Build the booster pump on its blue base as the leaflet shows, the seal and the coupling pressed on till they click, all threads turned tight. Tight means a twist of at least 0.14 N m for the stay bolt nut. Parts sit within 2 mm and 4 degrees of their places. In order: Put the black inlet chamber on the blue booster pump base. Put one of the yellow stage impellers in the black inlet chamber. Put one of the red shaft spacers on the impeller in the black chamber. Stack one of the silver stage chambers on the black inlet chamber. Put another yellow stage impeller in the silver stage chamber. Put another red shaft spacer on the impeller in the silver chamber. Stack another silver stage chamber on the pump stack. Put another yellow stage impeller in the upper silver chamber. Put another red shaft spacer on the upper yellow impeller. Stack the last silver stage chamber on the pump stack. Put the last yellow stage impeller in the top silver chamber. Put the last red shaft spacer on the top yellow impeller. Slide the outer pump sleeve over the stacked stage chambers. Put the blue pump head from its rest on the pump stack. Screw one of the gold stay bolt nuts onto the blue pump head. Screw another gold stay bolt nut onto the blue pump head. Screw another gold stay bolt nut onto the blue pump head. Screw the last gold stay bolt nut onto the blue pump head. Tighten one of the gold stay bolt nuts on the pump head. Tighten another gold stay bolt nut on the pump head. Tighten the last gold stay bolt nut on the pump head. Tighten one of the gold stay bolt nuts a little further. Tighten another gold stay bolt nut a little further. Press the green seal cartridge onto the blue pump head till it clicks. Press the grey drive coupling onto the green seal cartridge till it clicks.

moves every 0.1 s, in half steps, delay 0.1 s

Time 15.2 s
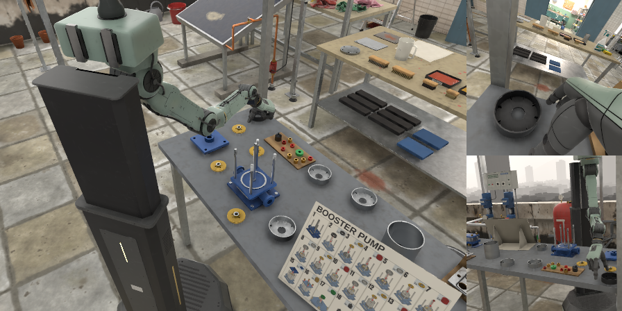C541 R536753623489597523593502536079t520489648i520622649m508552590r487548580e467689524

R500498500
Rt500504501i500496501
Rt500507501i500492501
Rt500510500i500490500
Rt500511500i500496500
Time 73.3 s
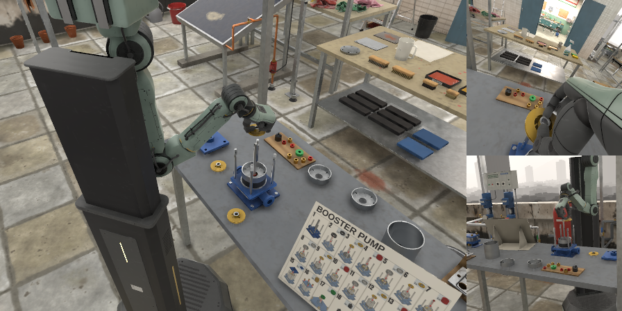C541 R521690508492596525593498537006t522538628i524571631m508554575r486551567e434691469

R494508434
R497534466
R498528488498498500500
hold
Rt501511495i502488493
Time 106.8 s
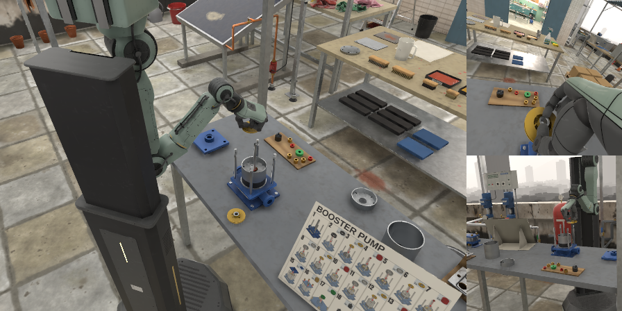C541 R517695519496597526599500514006t523538628i525572631m508554575r487552567e427691467

R510484430500480500500
R508488431498478500500
R509492435498478500500
R507506456498482500500
R503518477498486500500
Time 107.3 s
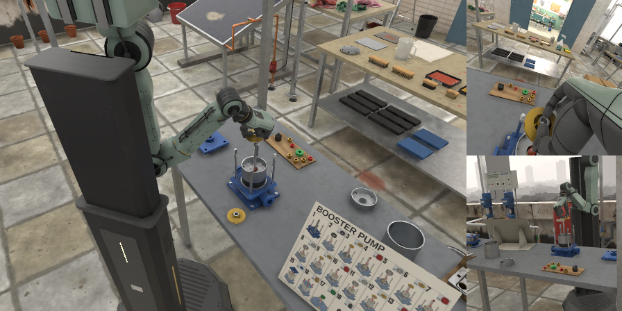C541 R520691500492597524594500533006t523538628i525572631m508554575r487552567e431691469

R500512492500490500500
hold
Rt501512496i502487493
Rt501507498i501491496
R500502500t501506498i501492496
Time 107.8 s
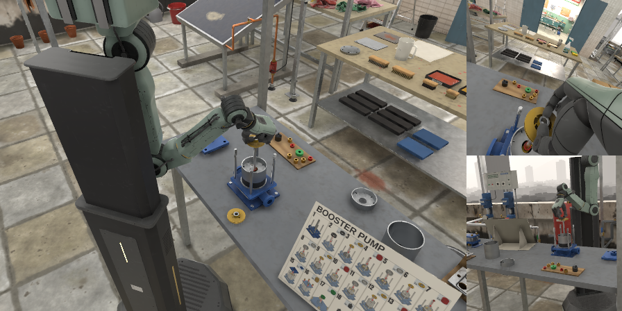C541 R520694498490597524592500539006t523538628i525572631m508554575r487552567e431691469

R500510502
R500518502
R500518500t500506498
R500518500
R500528500
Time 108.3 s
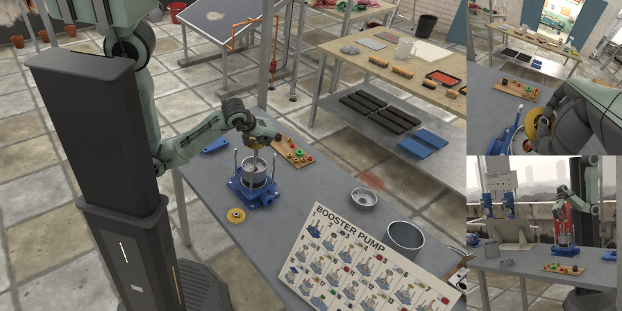C541 R520698498490597524592500539006t523537629i525572631m508554575r487552567e428691469

R500542500
R500566500
R500582500t501507497
R498582500
R498572500t501509496i501491495
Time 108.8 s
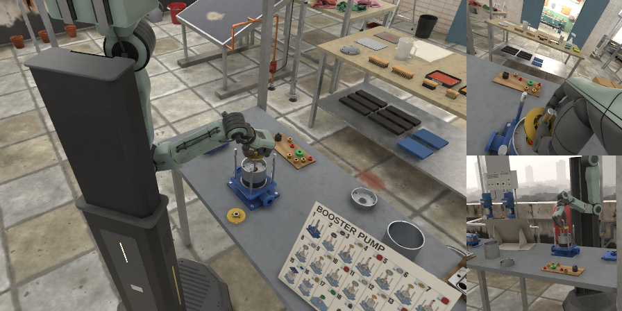C541 R520714499489597524592500539006t523537629i525571631m508554575r487552567e419691469

R500550500t501510496i502489494
R500530500t500508497i501491496
R500514500t500503499i501497499
Rt500499500i500501500
R500502500
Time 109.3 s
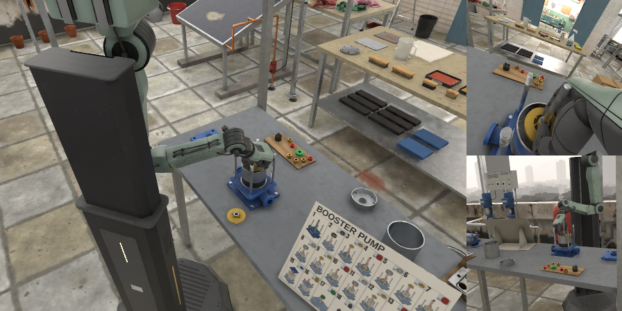C541 R520724499490597524592500539007t523537629i524572631m508554575r487552567e416690469

Rt500499500i500501500
Rt500499500i500501500
Rt500497500i500503500
Rt500495500i499507499m500499506r500498505
Rt500496500m500497509r500496508
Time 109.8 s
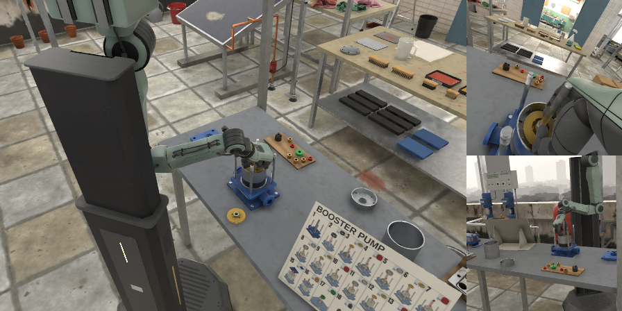C541 R520724499490597524592500539011t523534629i524575631m508554576r487552567e416690469

Rt500499500m500499510r500497508
R500482500m500500507r500499506
R500452500m500501505r500500505
R500424500t499499500i499502500
R500406500m500500502
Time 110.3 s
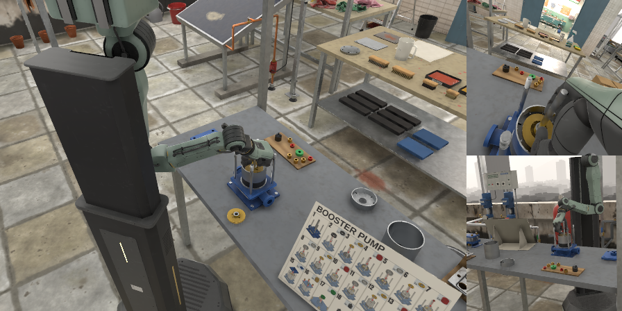C541 R520715499491597524592500538016t523532629i523580630m508553588r487549579e419690469

R506400507496496501500
R514402519489490498500
R531426540485488497500
R551464565485486497500
R561502577487486495500
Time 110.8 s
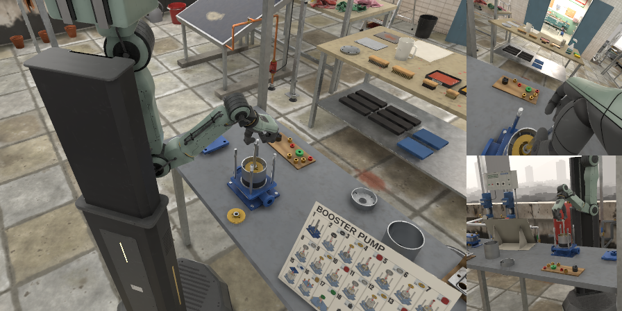C541 R527694507491599513589502546017t522531629i523582630m508552589r487549579e441691470

R561528577489490494500
R556546572493492495500
R555554568495494495500
R555558566495494495500
R555560566492492493500
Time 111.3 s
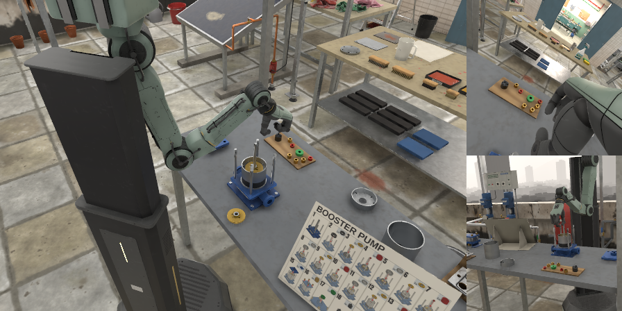C541 R542704525494600504585503552017t522531629i523582630m508553589r487549579e453688477

R555564566492492493500
R553564566494494493500
R553562565497496495500
R552562563497496495500
R552562563497496495500
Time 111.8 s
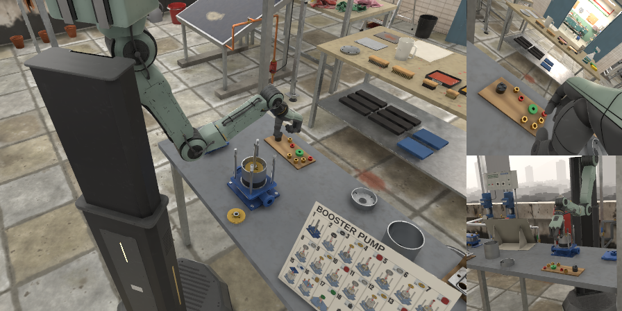C541 R557721543497600497582504557017t522531629i523582630m508553589r487549579e464684486

R552562563497496495500
R547560559497494495500
R544556552496494493500
R539552547496494493500
R533548538494494493500
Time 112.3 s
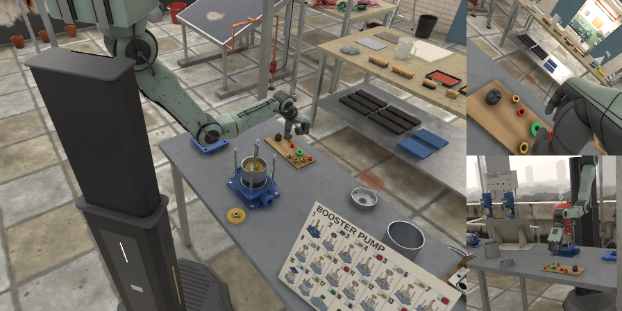C541 R571737559501600492579504562017t522531629i523582630m508553589r487549579e477675498

R524542528492492493500
R512526516
hold
R499502496502500498500
R499500496
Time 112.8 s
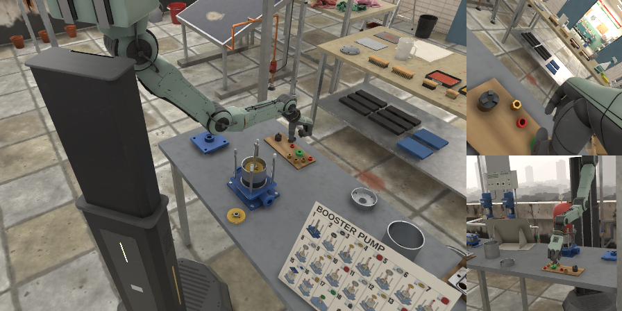C541 R575744565504599488576505565017t522531629i523582630m508553589r487549579e481671502

hold
hold
R502502500
hold
hold
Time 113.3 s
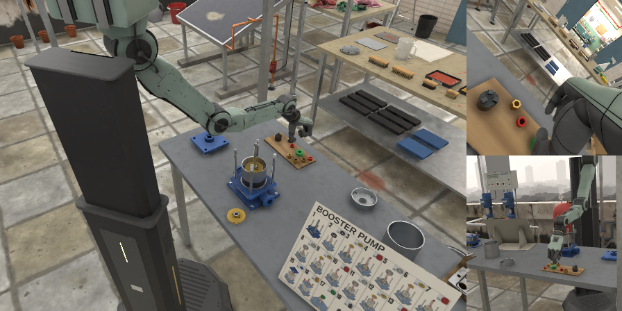C541 R575744564505599488576504565017t522531629i523582630m508553589r487549579e481671502

hold
R493512506500510498500
R486526513500518498500
R483538518500520498500
R485542517500522498500
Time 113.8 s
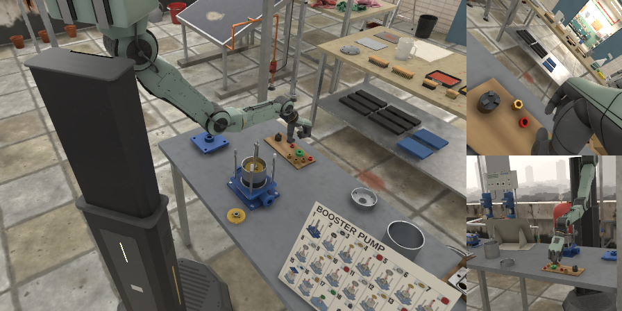C541 R573748566504599488581504558017t522531629i523582630m508553589r487549579e480671504

R490542510500514500500
R495538505
R498530500
R500518500
R500508500
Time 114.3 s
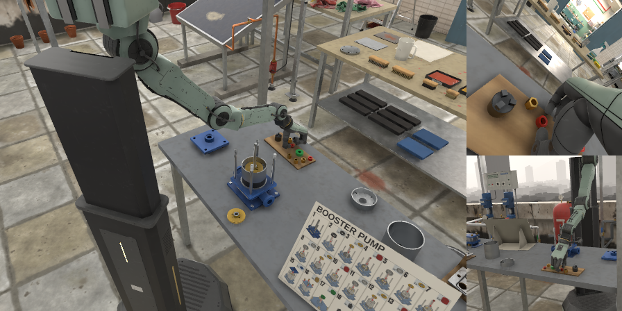C541 R571758568503599487586504551017t522531629i523582630m508553589r487549579e482668508

hold
hold
Rt500502500i500498500
Rt500505500i500495500
hold
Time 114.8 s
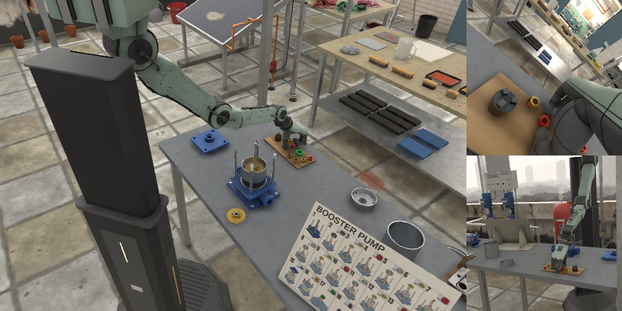C541 R572759568503599488586503551016t522532629i523581630m508553589r487549579e482668508

Ri500495501
Ri500495501
hold
Rt500502500i501495500
Rt500501500i500499500
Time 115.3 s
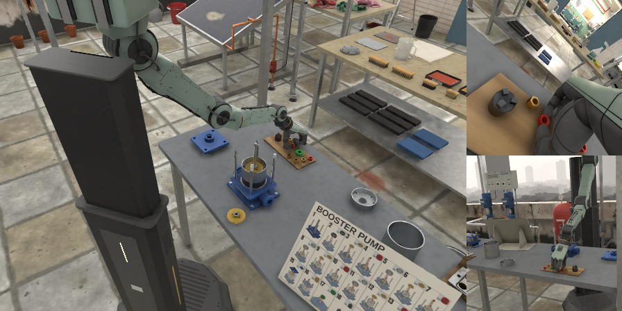C541 R572759568504599488586503551008t522536629i524574631m508553589r487549579e482668508

Rt501501499i501498499
Rt501503498i501496498m500500497r500500497
Rt501505497i501494497m500500496
Rr500500496
Rt501506498i501494498m500500496r500500497
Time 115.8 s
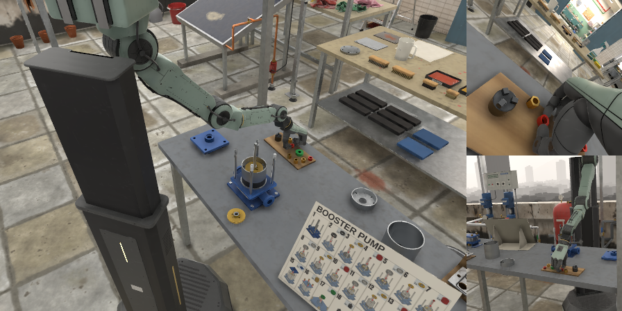C541 R571759568503599487586504551006t522537628i524572630m508553586r487549576e482668508

Rt500506498m500500496r500500497
Ri501494498m500500496r500500497
R500496500m500500496r500501497
R500476500500498500500
R496452501500494500500m500500496r500501497
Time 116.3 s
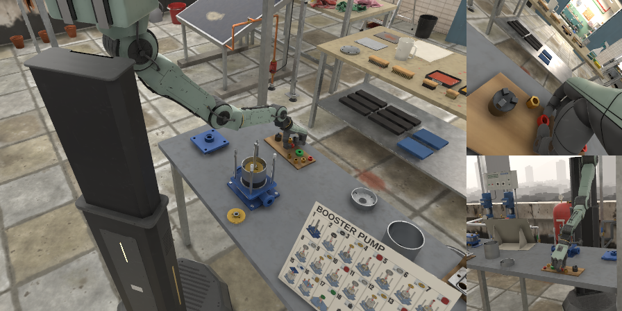C541 R571758568503599487586504551006t522538628i524572630m508553580r487549572e481669507

R482444500500482500500
R465448499500470500500m500501497r500501497
R453450498500470500500
R444446498500474500500
R436442497500476502500t501505498r500501499
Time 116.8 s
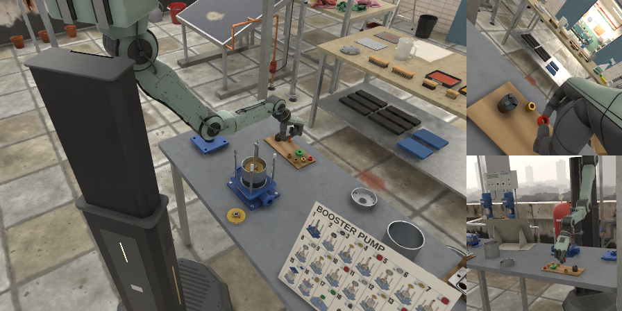C541 R563743568507599489573503568006t522538628i524572630m508554576r487551568e470678498

R428436499498476502500
R422432498498478500500
R418430499498480502500
R418430499498478502500
R420432499500474502500
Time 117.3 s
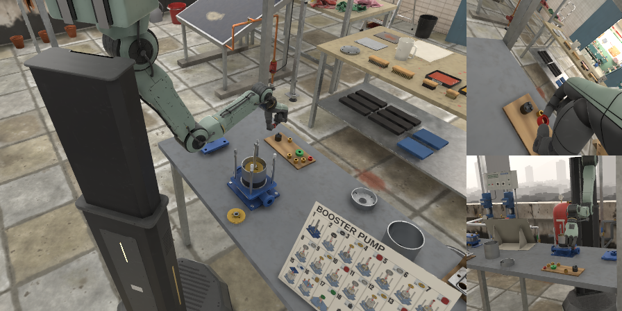C541 R540722567510599490556503583006t522537628i524572630m508554576r487552568e458685491

R418432499500472502500
R418432499498474502500
R420432499498476502500
R420432499498478502500
R418432499498478502500
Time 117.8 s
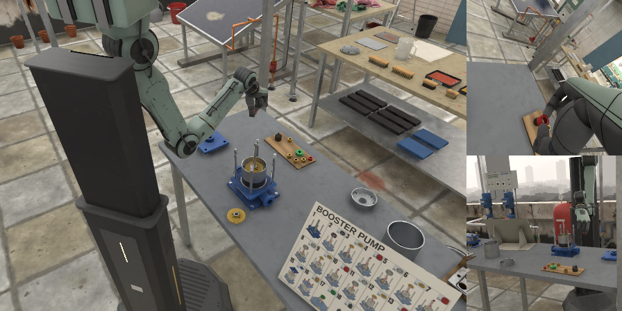C541 R520705567512599493536502593006t522537628i524572630m508554576r487552568e451687488

R416434497499476504500
R420440499497472503500
R430448498498466502500
R447464499498466502500
R471486500498474502500
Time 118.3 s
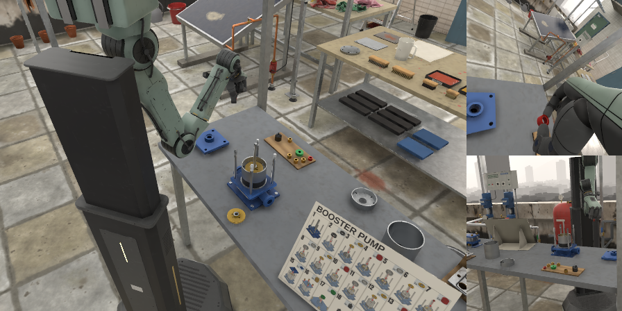C541 R499689566514599496510503599006t522537628i524572630m508554576r487552568e450687490

R488498502499482504500
hold
hold
R500500500500500500500
hold
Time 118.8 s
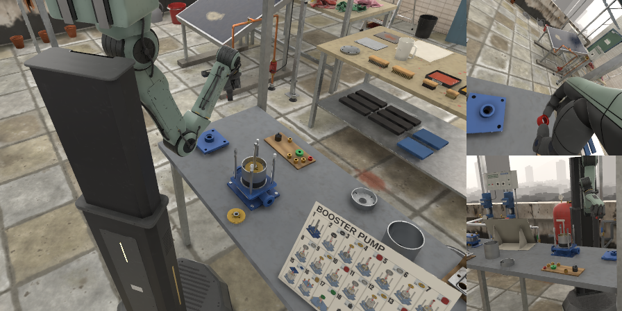C541 R496688566512599496499504600006t522537628i524572630m508554576r487552568e451687491

B497500497
B488500488
B475501475
R500496492 B463501463
B455502456
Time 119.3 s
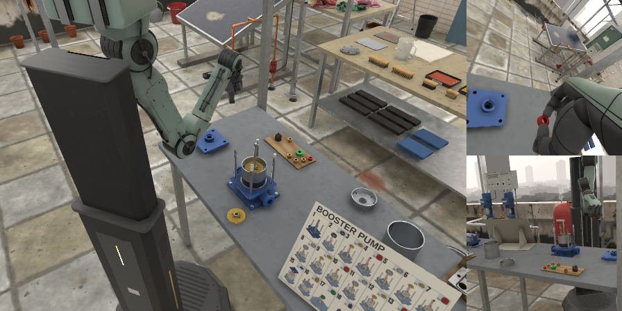C541 R500689556512599495504504600006t522537628i524572630m508554576r487552568e450687480

R498496490 B451502451
B451502452
B456502457
B465501465
B477501477
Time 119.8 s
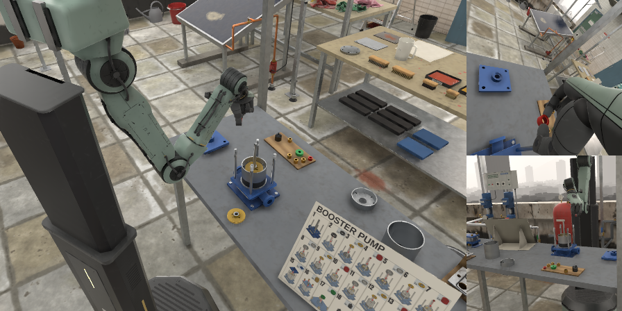C541 R507688515511599494522503597006t522537628i524572630m508554576r487552568e445687451

R501502506 B490500489
R502502510 B496500493
B494500486
B488501474
R498496490 B483501464
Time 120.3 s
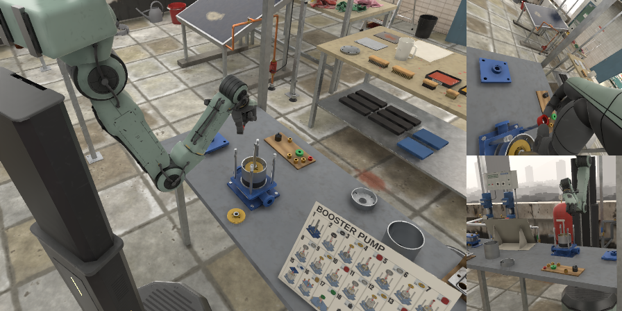C541 R510688506511599492528504596006t522537628i524572630m508554576r487552568e444687445

B478501457
R499498494 B474501451
B472502445
B471502441
B470502441
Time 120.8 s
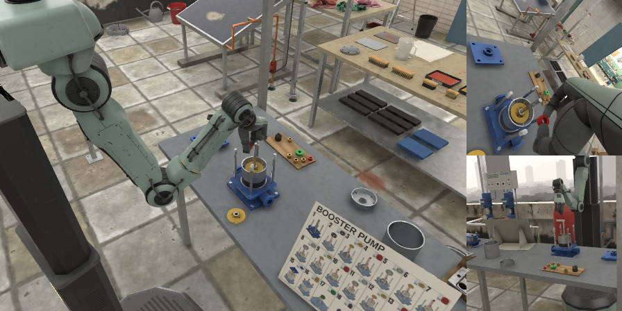C541 R517688469509599491548504588006t522537628i524572630m508554576r487552568e440687425

B470502442
B471502443
B473502447
B476501454
B481501462
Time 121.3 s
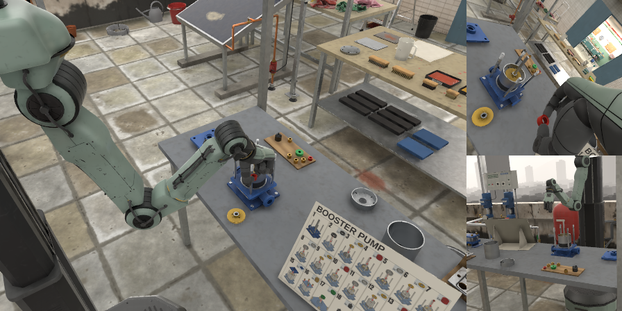C541 R516688435507599489564503577006t522537628i524572630m508554576r487552568e432687406

B485501469
Rt501505499i501493497 B490501479
B495501490
R501500504 B503500493
B512500486
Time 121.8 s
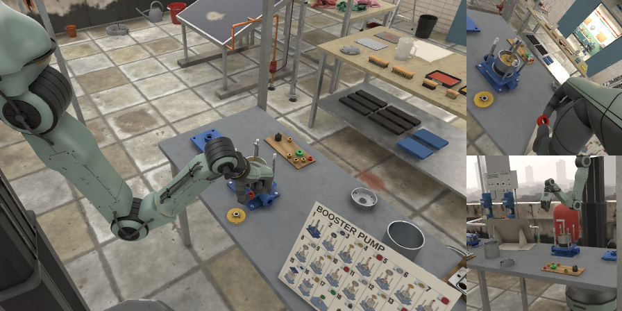C541 R513688422507599489570503571007t523537629i524571630m508554576r487552568e428687401

B522500474
R506504501 B531499462
B539498452
R505502497 B546498447
B551497443
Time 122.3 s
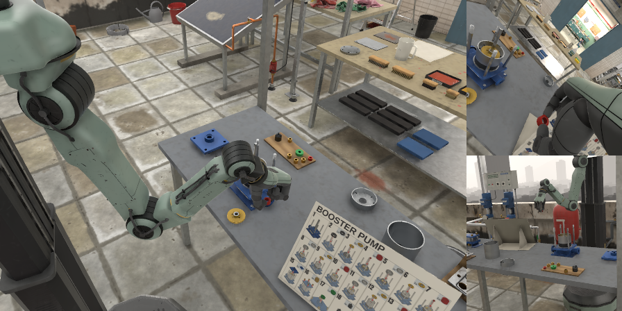C541 R531688412505599488578504562007t523537629i524571630m508554576r487552568e446687402

B555497438
B557496437
R502502498 B557496437
B555496440
B551497445
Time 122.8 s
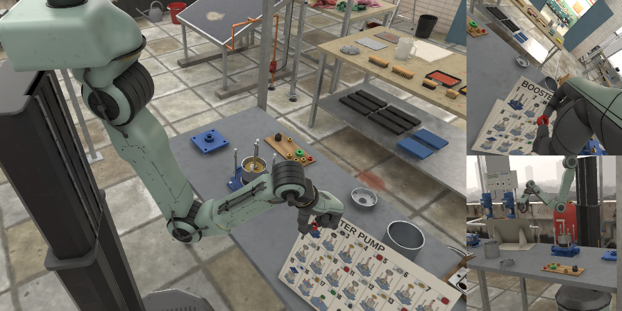C541 R561688387502599487590504543007t523537629i524571630m508554576r487552568e476687396

B546497452
B539498459
R497498503 B530498469
B521499479
B511499490
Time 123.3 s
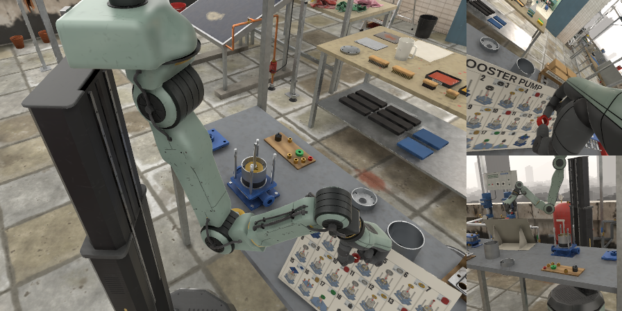C541 R578688366499599487596504527007t523537629i524571630m508554576r487552568e494687390

R495496503
hold
hold
hold
hold
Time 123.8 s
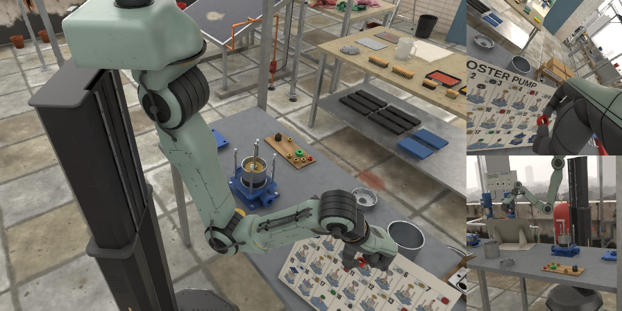C541 R578688365500599487596504526007t523537629i524571630m508554576r487552568e495687390

hold
R500500500
hold
hold
hold
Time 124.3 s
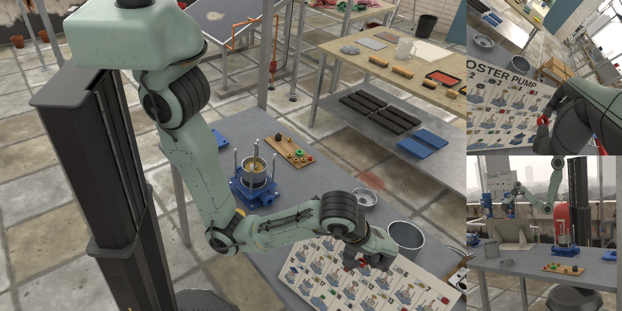C541 R579688365500599487596504526007t523537629i524571630m508554576r487552568e495687390

R496500531500490500500
R492500567500478500500
R489500592500470500500
R486500605500468500500
R486502609500466500500
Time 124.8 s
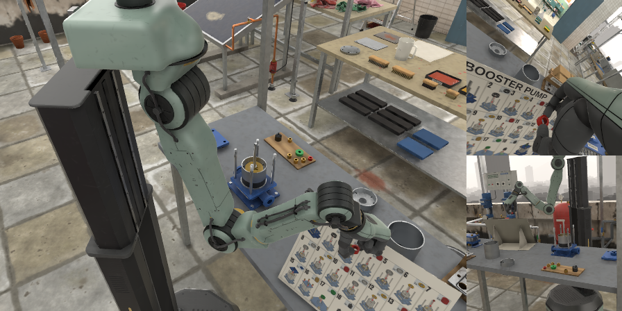C541 R577688381502599487590504543007t523537629i524571630m508554576r487552568e492688395

R486502609502466502500
R484502608502468502500
R482500606502468500500
R478500607502466500500
R474502608502466502500
